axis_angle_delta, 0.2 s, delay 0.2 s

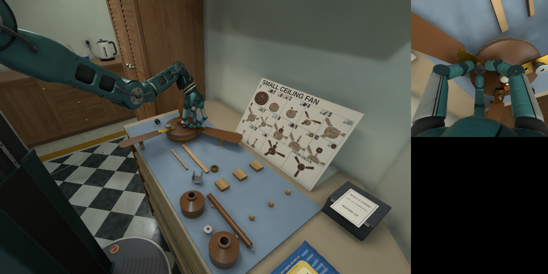R 424 403 90, -1 1 -100, -87 50 1, 25, tips 0 -21 151, 18 10 151, -18 10 151. Base. Camera 441 -378 566, 3 81 -58, 100 -6 -2

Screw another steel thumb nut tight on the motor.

position: 0.0 -0.1 0.0; rotation: 0.00 -0.02 1.00 49.5; gripper: 3.1; thumb: 0.0 -0.3 0.1; index: 0.2 0.2 0.1; middle: -0.3 0.1 0.1
